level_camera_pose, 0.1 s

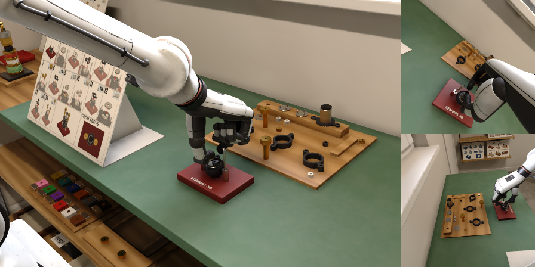R -7 509 805, 0 100 0, 68 0 73, 5, tips 24 48 155, 25 84 157, 9 64 89, -14 61 80, -31 59 72. Base. Camera 566, -4 49 87, 100 8 0
R498627451500600500568500573005t500500500i500500500m500500500r500500500l500500500 B500500500

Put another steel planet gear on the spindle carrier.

R498622451500600500568500573005t500500501m500499505r500499502l500499502
